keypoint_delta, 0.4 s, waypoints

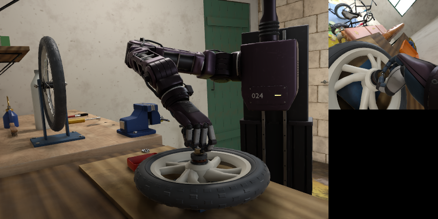R 66 171 569, 0 100 1, 63 1 -78, 6, tips 15 26 90, 16 51 92, 6 38 53, -8 35 48, -18 34 43. Base. Camera 278, -1 12 99, 100 6 0

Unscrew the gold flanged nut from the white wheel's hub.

R501500500497501481504501517t500507497i500492496m500500500r499501499l500501500 B500500500
